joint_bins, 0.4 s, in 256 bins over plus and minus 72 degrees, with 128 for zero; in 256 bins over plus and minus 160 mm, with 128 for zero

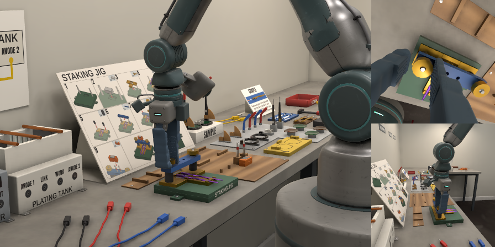R joints -17 26 118 -9 34 169, 490 117 74, 5 -7 -100, 57 -82 9, 35. Torso joints 139. Base. Camera -689 866 454, 81 -55 -21, -56 -83 -1

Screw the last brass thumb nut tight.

129 128 128 130 125 84 100 128 128 128 128
